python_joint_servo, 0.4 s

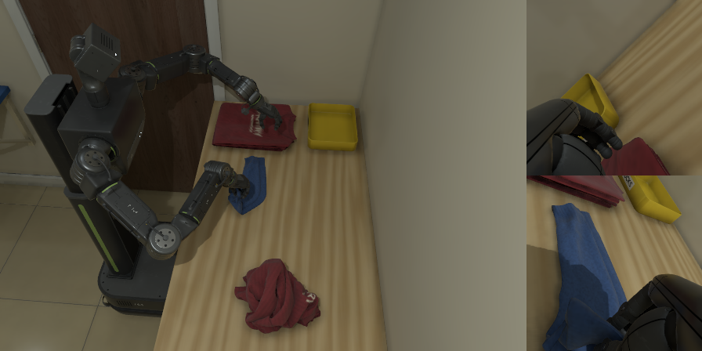R joints 58 35 -72 111 50 -70 31, 478 -37 70, -8 -7 -99, 75 65 -10, 1, tips 14 31 105, 18 44 106, 5 44 105, -11 39 102, -23 40 91. L joints 70 59 -74 104 52 -65 50, 576 263 133, 0 0 -100, -100 0 0, 37, tips 13 -15 104, 17 -64 105, 3 -64 105, -10 -64 103, -23 -67 91. Torso joints 705. Base. Camera 641 -969 1265, -5 65 -76, 100 8 1
right.servo_j([1.012, 0.607, -1.258, 1.934, 0.867, -1.227, 0.543])
right.gripper.move(0.001)
right.move_thumb(0.014, 0.031, 0.105)
right.move_index(0.018, 0.044, 0.106)
right.move_middle(0.005, 0.044, 0.105)
right.move_ring(-0.011, 0.039, 0.102)
right.move_little(-0.023, 0.040, 0.091)
left.servo_j([1.220, 1.022, -1.292, 1.816, 0.909, -1.135, 0.867])
left.gripper.move(0.037)
left.move_thumb(0.013, -0.015, 0.104)
left.move_index(0.017, -0.064, 0.105)
left.move_middle(0.003, -0.064, 0.105)
left.move_ring(-0.010, -0.064, 0.103)
left.move_little(-0.023, -0.067, 0.091)
torso.move(0.705)
base.move(0.000, 0.000, 0.000)

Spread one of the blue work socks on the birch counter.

right.servo_j([1.085, 0.488, -1.354, 1.744, 0.907, -1.195, 0.524])
right.gripper.move(0.000)
right.move_thumb(0.020, 0.074, 0.076)
right.move_index(0.015, 0.018, 0.092)
right.move_middle(0.004, 0.032, 0.098)
left.servo_j([1.219, 1.022, -1.293, 1.817, 0.908, -1.134, 0.868])
left.move_middle(0.003, -0.065, 0.105)
left.move_ring(-0.011, -0.065, 0.103)
left.move_little(-0.023, -0.066, 0.092)
